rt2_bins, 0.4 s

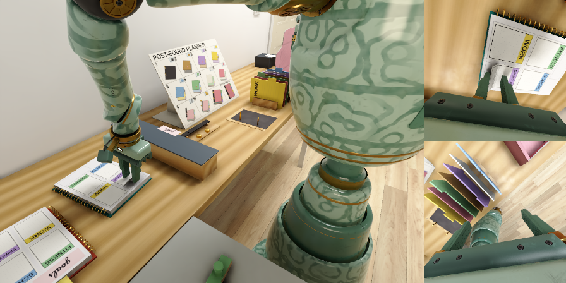R 465 -232 998, 0 0 -100, 0 -100 0, 110. L 207 575 815, 12 8 -99, 77 62 15, 24. Base. Camera -336 580 1232, 77 -35 -53, -42 -91 -1

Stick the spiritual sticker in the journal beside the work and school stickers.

0 128 128 128 128 128 128 0 126 128 126 118 144 128 199 128 128 128
